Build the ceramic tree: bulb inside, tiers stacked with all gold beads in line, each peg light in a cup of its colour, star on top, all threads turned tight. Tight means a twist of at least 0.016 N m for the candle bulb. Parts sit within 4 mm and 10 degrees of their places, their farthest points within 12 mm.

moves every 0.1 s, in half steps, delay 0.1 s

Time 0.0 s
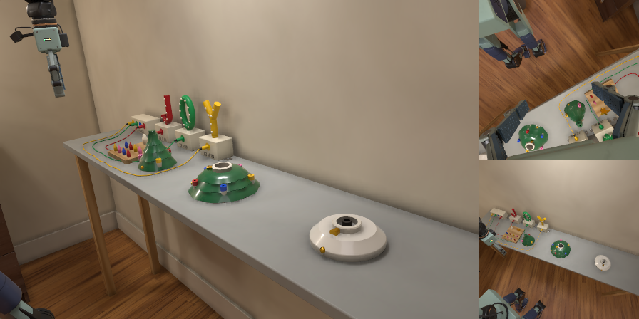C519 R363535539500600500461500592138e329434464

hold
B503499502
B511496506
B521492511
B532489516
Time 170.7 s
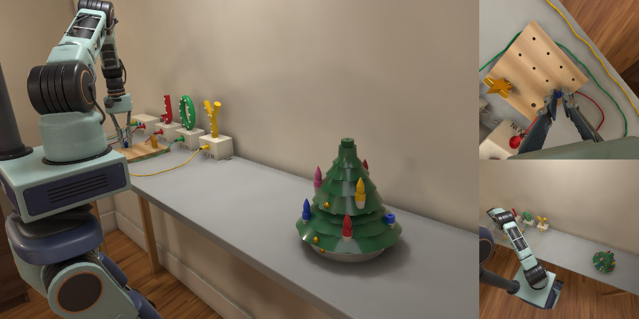C519 R378597618500600500402500483013e399485544

R516438487
R532422469500498500500
R552428452500494500500
R567446439497492500500
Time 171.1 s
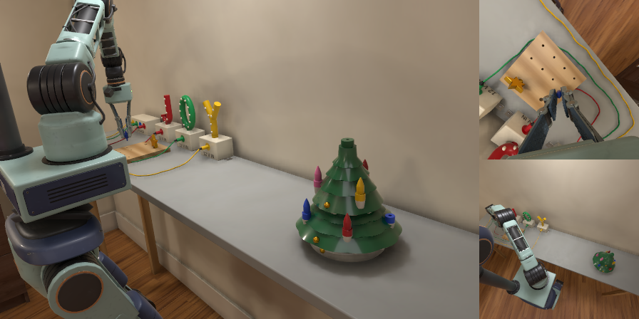C519 R382584615500600501402500482013e401475538

R576464430497492500500
R579474427497492500500
R581480424497492500500
R580484426498492499500
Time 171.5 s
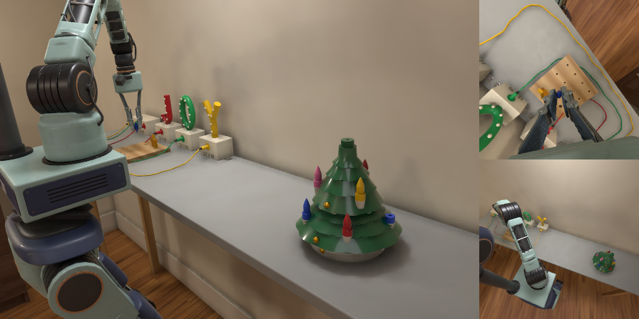C519 R398575600500600501403500476013e411459526

R580488426498492499500
R580486426498492499500
R580486426498492499500
R579486427497492500500
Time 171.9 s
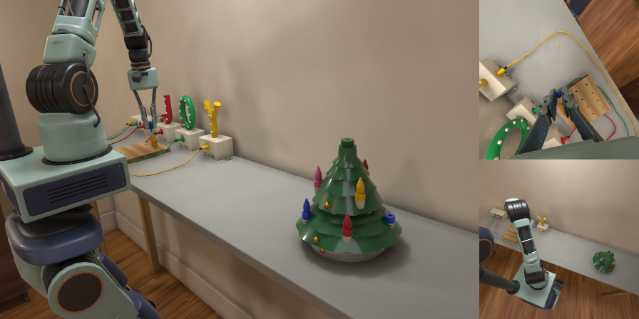C519 R415572584500600501405500470013e418450512

R580486426497492500500
R581486424500492500500
R581486424500492500500
R580486426498494499500
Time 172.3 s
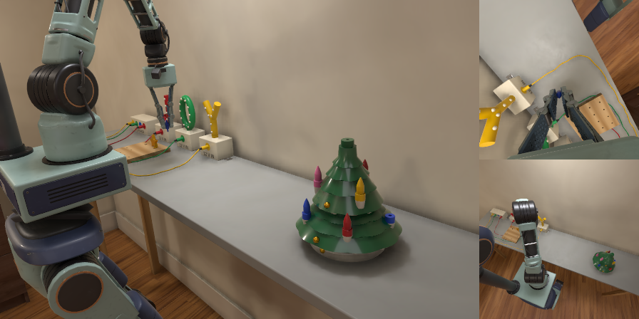C519 R433569567500600501407500464013e423443499

R579486427498494499500
R581486424497492500500
R580486426497492500500
R580486426498492499500
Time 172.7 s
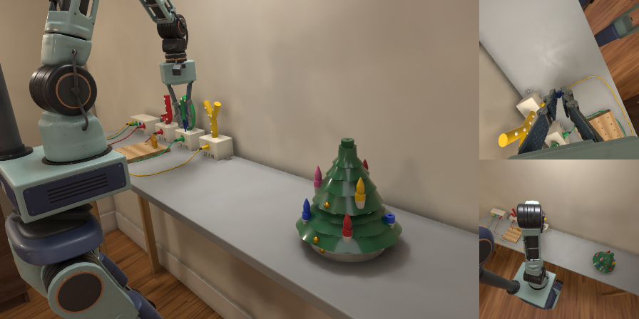C519 R451566551499600501409500459013e425439488

R578486424498492499500
R581486424498492499500
R582488427498492499500
R582486427498492499500
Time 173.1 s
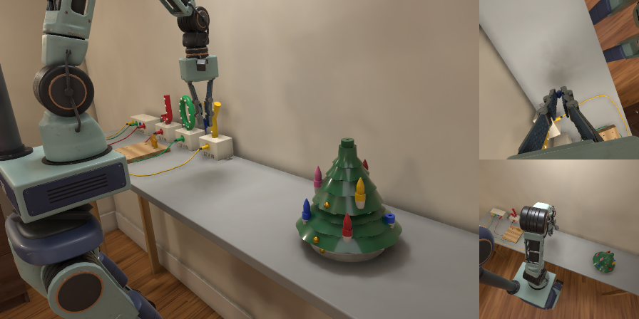C519 R468562534499600500412500453013e426438480

R580484426498492499500
R578486424498492499500
R580488426498492499500
R581486424498490499500
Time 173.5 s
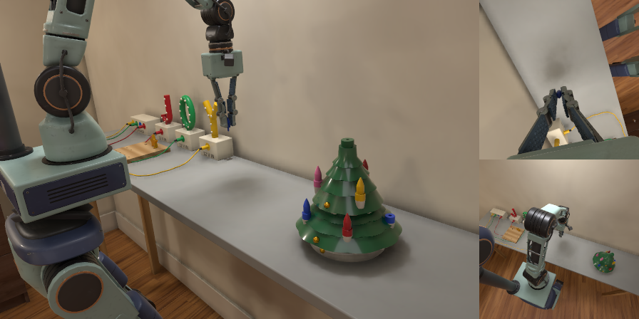C519 R486559518500600500415500448013e430438475

R580486426500492500500
R581486424500492500500
R580486426498492499500
R580486426500492497500
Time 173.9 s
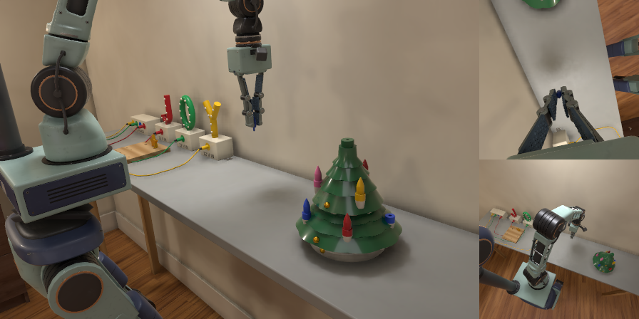C519 R504556502499600500418499442013e437440471

R580486426500492497500
R580486426498492499500
R580488423498492499500
R577488423498492499500
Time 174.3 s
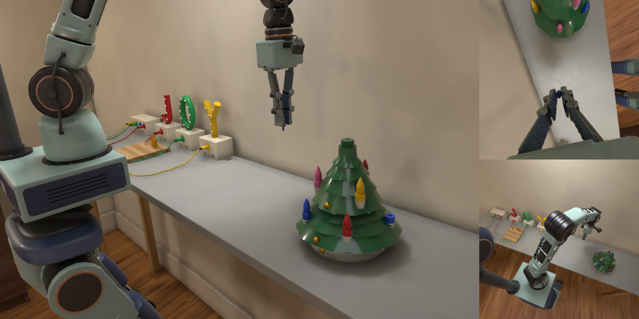C519 R522553485500600500422500437013e446444466

R575484422500492500500
R572484419500492500500
R569486414500492497500
R561484411500492497500
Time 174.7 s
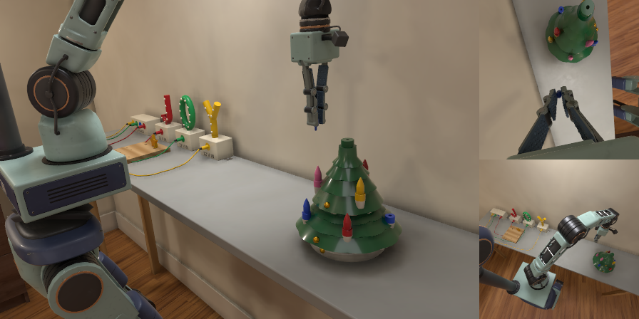C519 R539550468499600500426499432013e457451460

R555482409498492499500
R552482403498492499500
R543484401498492499500
R537484396498492499500
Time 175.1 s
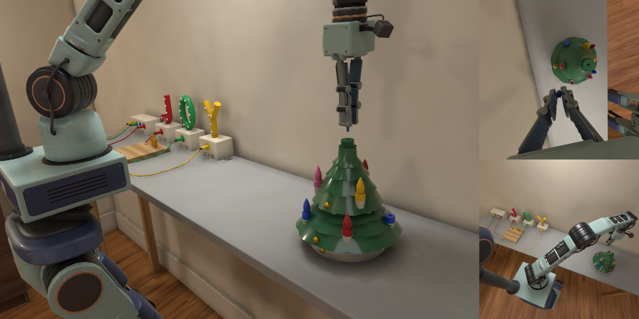C519 R551546448500600500431500428013e465459452

R531496397500492500500
R530514401500492500500
R527548419498494499500
R518580445498496499500
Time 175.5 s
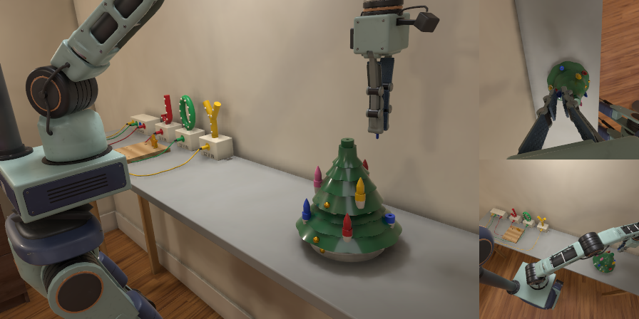C519 R559545425499600501435500424013e473470442

R510594475
R502596491
R500582500
R499564502
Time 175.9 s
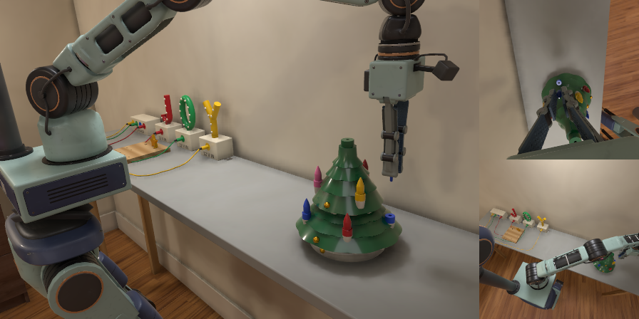C519 R561564417499600500437500422013e477479437

R500544500
R500530500
R500514500
hold
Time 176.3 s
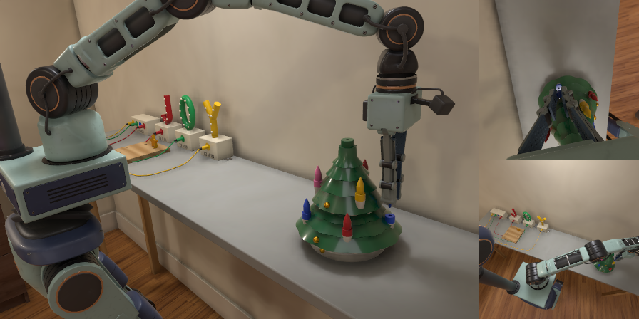C519 R561575417500600500437500423013e479482437

hold
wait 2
R502500501
R504504501
R504506501
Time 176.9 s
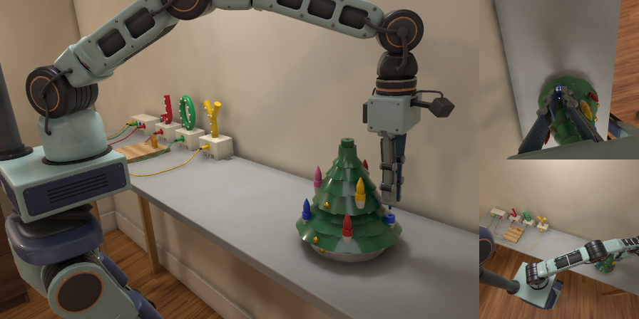C519 R561576418500600500437500423013e479482437

R502508501
R500510500
R500512500
R500510500
